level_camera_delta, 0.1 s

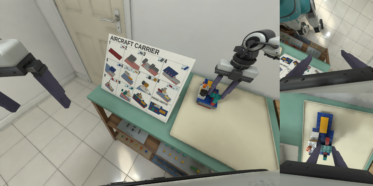R 381 427 349, -3 100 -6, 88 0 -48, 47. L -274 253 169, 0 100 0, -100 0 -9, 128. Base. Camera 496, 0 77 64, 100 0 0

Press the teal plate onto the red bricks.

R500501500500500500489 L500499500
